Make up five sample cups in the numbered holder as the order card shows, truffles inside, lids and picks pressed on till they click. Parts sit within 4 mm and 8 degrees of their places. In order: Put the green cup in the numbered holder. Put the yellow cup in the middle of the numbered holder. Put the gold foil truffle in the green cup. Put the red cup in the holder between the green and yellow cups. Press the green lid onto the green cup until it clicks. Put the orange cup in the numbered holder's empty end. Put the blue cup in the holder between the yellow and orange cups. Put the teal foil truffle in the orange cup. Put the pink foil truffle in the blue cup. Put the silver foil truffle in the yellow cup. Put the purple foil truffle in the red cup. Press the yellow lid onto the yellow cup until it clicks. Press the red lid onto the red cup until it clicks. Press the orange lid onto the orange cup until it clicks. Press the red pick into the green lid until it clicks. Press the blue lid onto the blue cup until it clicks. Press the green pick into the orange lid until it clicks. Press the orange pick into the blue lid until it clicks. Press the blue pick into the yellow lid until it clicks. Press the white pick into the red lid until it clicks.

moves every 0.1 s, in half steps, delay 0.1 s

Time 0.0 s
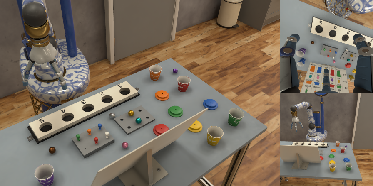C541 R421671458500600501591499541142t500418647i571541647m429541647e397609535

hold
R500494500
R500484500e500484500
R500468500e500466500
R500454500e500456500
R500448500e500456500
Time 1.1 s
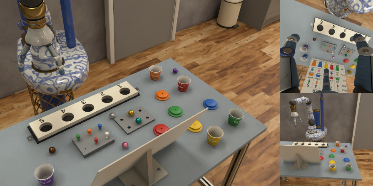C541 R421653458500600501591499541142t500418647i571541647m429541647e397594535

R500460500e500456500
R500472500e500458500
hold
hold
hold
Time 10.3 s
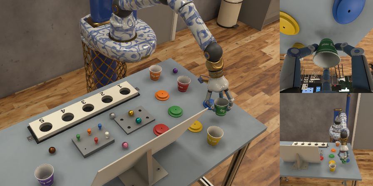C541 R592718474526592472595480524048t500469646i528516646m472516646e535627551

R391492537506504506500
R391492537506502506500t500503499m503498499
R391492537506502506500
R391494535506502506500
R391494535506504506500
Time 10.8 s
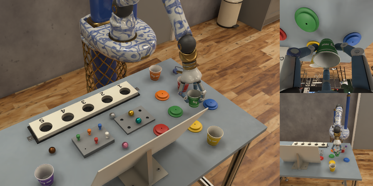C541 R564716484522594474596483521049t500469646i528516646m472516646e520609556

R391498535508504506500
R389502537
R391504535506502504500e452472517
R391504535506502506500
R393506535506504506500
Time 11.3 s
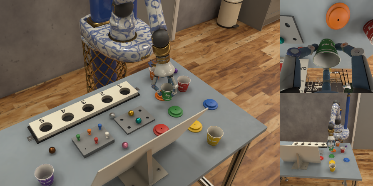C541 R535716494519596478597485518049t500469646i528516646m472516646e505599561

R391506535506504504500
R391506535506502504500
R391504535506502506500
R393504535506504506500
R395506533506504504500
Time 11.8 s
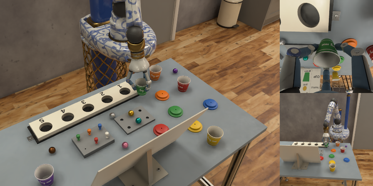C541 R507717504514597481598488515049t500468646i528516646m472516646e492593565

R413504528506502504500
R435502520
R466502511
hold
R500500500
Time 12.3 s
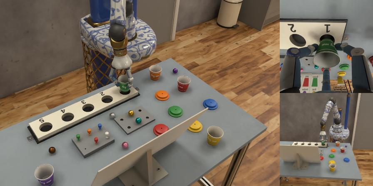C541 R489718510513598484599490513049t500468646i528516646m472516646e483592568

hold
hold
hold
R500516504498502502500
R500530508496502504500
R500532506496500504500
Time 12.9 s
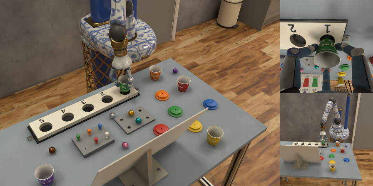C541 R490720510512598484599490513049t500468646i528516646m472516646e484592567

R500528504496500502500
R500522502
R500514500
R500508500
R500502500
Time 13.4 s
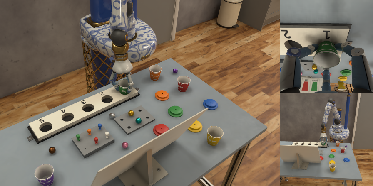C541 R489726511510598481599492513049t500468646i528516646m472516646e483595562

hold
hold
Rt500502499i498498499m503498499
R500498500t500501500i499499500m501499500
Rt500499500i501500500m499500500
Rt500499500i501501500m499501500
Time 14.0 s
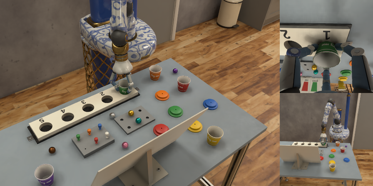C541 R489727511510598481599492513049t500468646i529516646m472516646e483595562

Rt500498500i502501500m498501500
Rt500498500i502502500m498502500
Rt500494500i505503500m495503500
Rt500490500i508505500m492505500
Rt500491500
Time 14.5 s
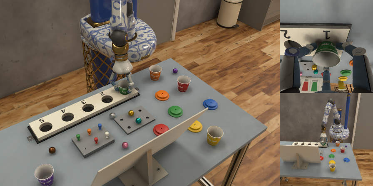C541 R490727511510598481599492513059t500463646i533519646m467519646e483595562

Rm495503500
hold
R500496500t500497500i504502500m497501500
R500476500t500492500i509505500m493504500
R502450498t500489500i510506500m491505500
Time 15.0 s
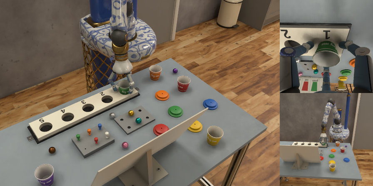C541 R489726511510598481599492512075t500454646i539523646m461523646e483594563

R512428492i507504500
R527418481498500498500
R553436459496502496500
R576466444494502496500
R588488434494502496500
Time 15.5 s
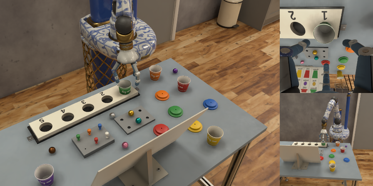C541 R497709505511597479599491512094t500445646i548528646m453527646e487589574

R592494435494502494500e539520463
R592498435492502492500e541524461
R592500435492502492500
R592502435492502492500
R590502434492502494500
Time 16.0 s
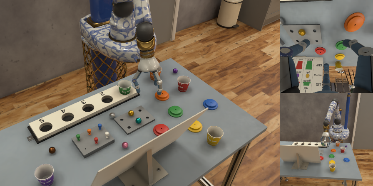C541 R521708487515595474599487511094t500445646i548528646m453527646e497595565

R590504434490502494500
R592504435490504492500
R590506434492504492500
R590506434492502494500
R590506432492502494500
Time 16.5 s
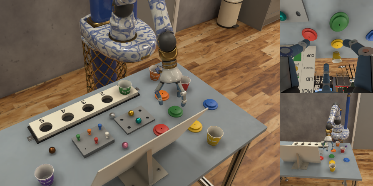C541 R545708469519593468598483509094t500445646i548528646m453527646e509604554

R590506432490502492500
R588506432490502492500
R588506434492502492500
R588508434492504492500
R584508434490504492500
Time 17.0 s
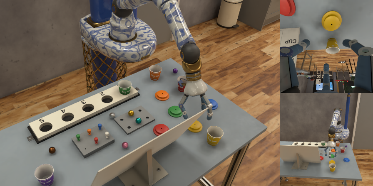C541 R569709452523590462597478508094t500445646i548528646m453527646e521621545

R572506446492502494500
R551504459494500496500
R527502477
hold
hold
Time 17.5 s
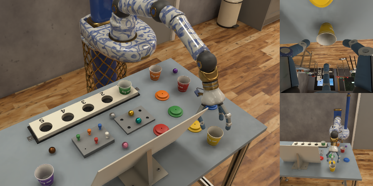C541 R583711441525587458597476508094t500445646i548528646m453527646e529641538

hold
R498536498t500507500i495497500m505497500
R498568500t500513500i490494500m510494500
R498576500t500513500i489494500m511494500
R500558500t500512500i489494500m511494500
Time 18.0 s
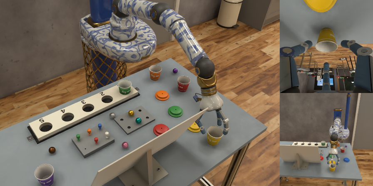C541 R583720441526587458597475508079t500453646i542524646m459524646e529644537

R500542500t500511500i490494500m510494500
R500528500t500511500i490494500m510494500
R500514500t500501500i498499500m502499500
Rt500504499i494496499m505497499
Rt500507498i491494497m509495497
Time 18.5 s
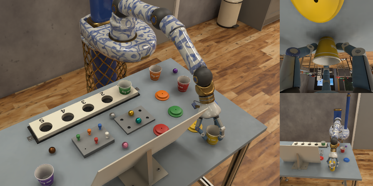C541 R583728441526587458597475508055t500465646i531519647m470518646e530649535

Rt500508498i490493497m510494497
Rt500510498i490493497m509495498
Ri490493497
R498496500t500508498i491493497m506496498
R492478502t500506498i493494498m504497499
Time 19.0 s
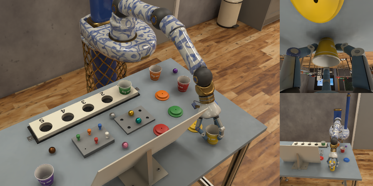C541 R583728441526587458597475508048t500468646i528517646m474516646e530649536

R480460505i495494498m503498499
R448456515t500505499i496495499m502498500e480424515
R417464524502498502500t500504499
R399474531504498502500i496495499m501498499
R393484531506498502500i497495499
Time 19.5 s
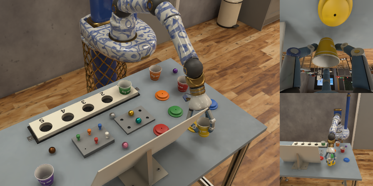C541 R570719444526587458597476509048t500467646i528517646m474515646e525634538

R391488531506498504500m501499499
R391492531506498504500
R391492531m501499500
R391494529506496502500t500504499
R391494529506496504500
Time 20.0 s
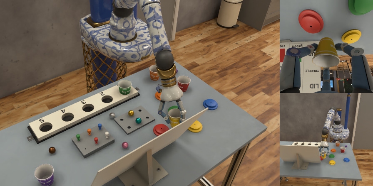C541 R541717453525589461597477509048t500467646i528517646m473515646e507617541

R391496531
R391496531504498502500
R391496531506498502500
R391498529506496502500
R391498531506496504500e441482518
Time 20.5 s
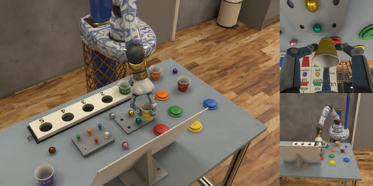C541 R513716462524590465597479511049t500467646i528517646m473515646e488608545

R391498531e447484521
R393500529504498502500i497495499m500499500
R391500529504498502500
R391502531504498502500
R391504531504498504500
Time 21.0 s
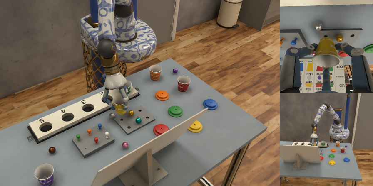C541 R484716470523592468597481513049t500467646i528517646m473515646e472604550

R393504529506498504500
R393506529506498502500
R397510529504498502500
R415512526502498502500
R437510518502498502500
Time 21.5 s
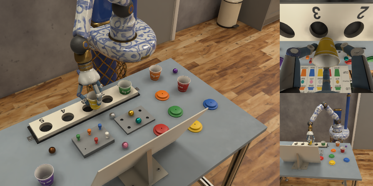C541 R456718478521593472597482514049t500467646i528517646m473515646e458605555

R466504509
hold
hold
hold
R502514502498500502500
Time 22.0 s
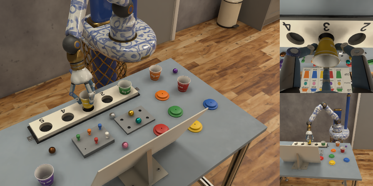C541 R450719480521594472597483515049t500467646i528517646m473515646e453606556

R502526504496500504500
R502530502494500504500
R500526502494502504500
R500518500
R500514500498500502500
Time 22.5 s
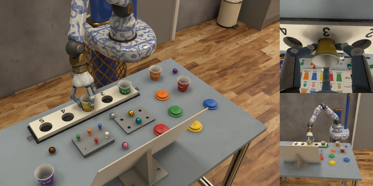C541 R450725481518593469598486515049t500467646i528517646m473515646e452608555

Rm499498500
hold
hold
Rt500502500i499498500m501500500
R500498500t500501500i500501500m501501500
Rt500499500i501501500m500501500
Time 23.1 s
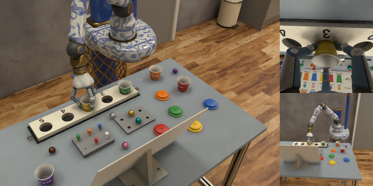C541 R450726481517593468598487515049t500467646i528517646m472514646e451608554

Rt500498500i502501500m498501500
Rt500497500i502500500m497502500
Rt500497500i503501500m497502500
Rt500492500i509504500m492505500
Rt500492500i512506500m491506500
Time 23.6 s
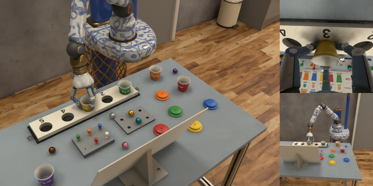C541 R450726481517593468598487515055t500463647i530518646m470516646e451608554

Ri512506500
R502498502i511505500
R502480502i510504501
R502456500
R512434496502506500500i500499501
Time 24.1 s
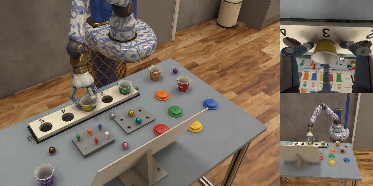C541 R450724481518593468598487515076t500456647i542525646m461522646e452607555

R528426495506512500500i495497500
R548446493512522500500
R564474492516530502500i496498500
R574496488516534502500
R576504488516534502500
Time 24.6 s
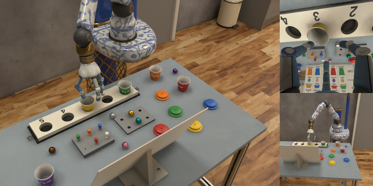C541 R459710480513595473599487499075t500455647i540523647m461522646e466600558

R574510490518534503500
R574516490518534503500
R574522488518534503500
R574524490516534502500
R572526490516534502500
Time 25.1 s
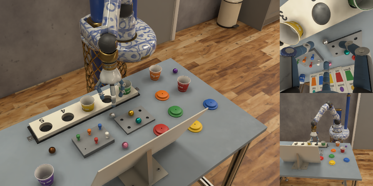C541 R479714477504599486594491466074t500455647i539522647m461522646e484603550

R572528490516534502500
R564528490516532500500
R554524492512526500500
R532516497506516500500
R514506500502506500500
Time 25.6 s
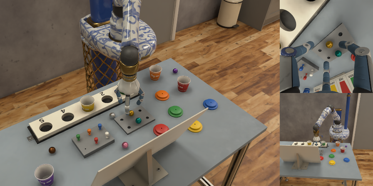C541 R496720474500600499580500440074t500455647i539522647m461522646e497612542

hold
hold
R498512500t500502500i498499500m502499501
R498524500t500508500i493496500m507496501
R498528500t500512500i489494500m510494500
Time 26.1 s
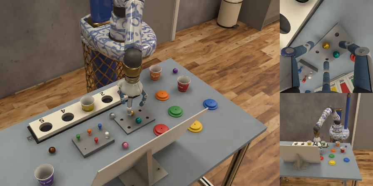C541 R498722474500600500579500438073t500456647i539522647m461522646e498614541

R498524500t500512500i489494500m511494500
R500520500t500513500i489494500m511494500
R500518502t500513500i489494500m511494500
R500516502t500513500i489494500m511494500
R498512500t500502499i497498499m503498499
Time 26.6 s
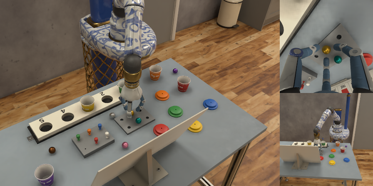C541 R498728474500600500579500438039t500474647i524514647m476514647e498616539

R500508498t500505498i493496497m507496497
R500506500t500503500i496498500m504498500
Rt500503499i497498499m503498499
Rt500505498i494497498m506497498
Rt500508496i490494494m510494494
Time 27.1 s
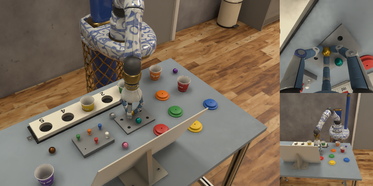C541 R498730474500600500579500438024t500481647i517510647m483510646e498617538

Rm510494495
R500500500t500507497
Ri492495496
R500496500
R498478502500498500500e506488510
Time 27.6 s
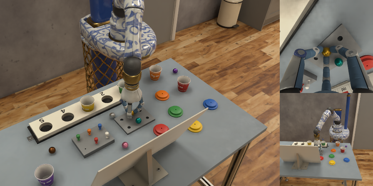C541 R498731474500600500579500438022t500482646i516509645m483509645e498618538

R498456508500494500500
R495440526500484500500
R491434544500474500500
R486438554502466500500
R486450558502464500500
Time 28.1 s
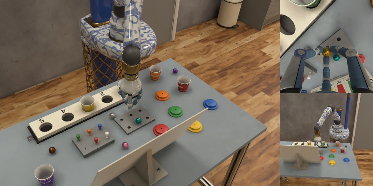C541 R496719479500600499585500447022t500482646i516509645m483509645e497609545

R486462558502464500500
R486470560502462500500
R486482558502462500500
R486494558502464500500
R486504558502464502500
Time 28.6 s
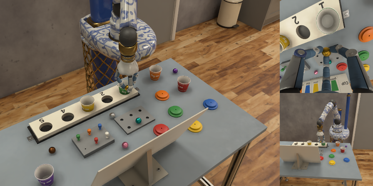C541 R493710495500600500598500478022t500482646i516509645m484509645e491597559

R486510558500464502500
R488512554500466500500
R491510546502472500500
R493506528502484500500
R498502510502494500500
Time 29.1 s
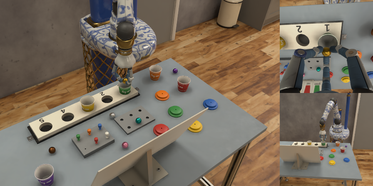C541 R490712509500600500600500509022t500482646i516509645m483509645e488592567

hold
hold
R498512502t500505498i494496498m507496497
R498524504t500504499i495497499m506497498
R498524502t500503499i496498499m504498498
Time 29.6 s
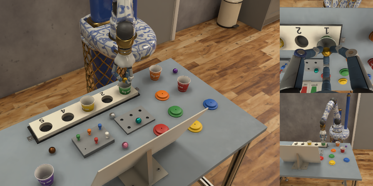C541 R489713511500600500599500512022t500482646i516509645m483509645e488592567

R500518500t500503499i497498498
Rt500502499m503498499
Ri497499499m503499499
R500500500
Rt500502499i498499499m503499499
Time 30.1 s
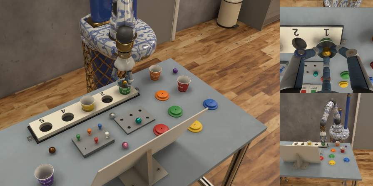C541 R489717511500600500599500512023t500481646i517510646m483510646e488594564

Ri498499499m502499499
Rt500501500i499500500m501499500
Rt500499500i501500500m499500500
Rt500498500i501501500
Rt500498500i502501500m498501500
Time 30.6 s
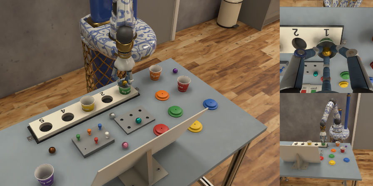C541 R489717511500600500599500512025t500481646i518511646m483511646e488594564

hold
Rt500498500
hold
Rt500498500m499500500
R500498500
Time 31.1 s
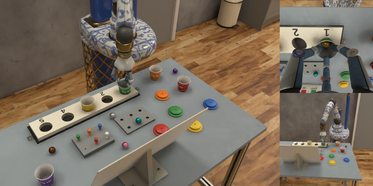C541 R489717511500600500599500512029t500478646i520511646m481511646e488594564

hold
hold
hold
hold
hold
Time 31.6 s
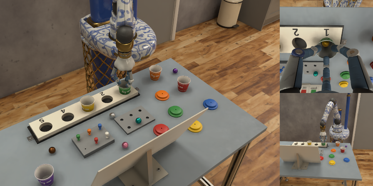C541 R489717511500600500599500512030t500477646i520511646m480511646e488594564

R512488502t500496500i504502500m496502500
R528476507t500490500i509505500m491505500
R556476512t500485500i513508500m487508500
R584486516t500483500i516509500m485509500
R600492517t500482500i516510500m484510500
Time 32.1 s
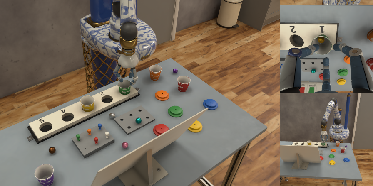C541 R495714512500600500599500512048t500467646i527516647m473516646e490592567

R602496519t500487500i512507500m488507500
R601496521
R601498521
R604498519i502501500
R604502519
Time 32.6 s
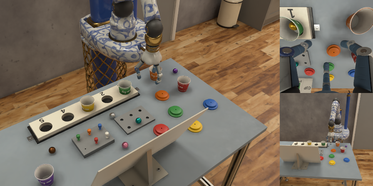C541 R522712517499600500599501512084t500449646i543525647m457525646e499593569

R602506519
R600512519
R600516519m499500500
R594516519
R576514516
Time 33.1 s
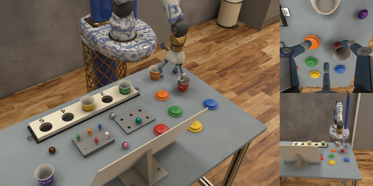C541 R549715521499600500599501512086t500449646i544526647m457525646e512597567

R556512512
R530506505
hold
hold
R498500500500500498500
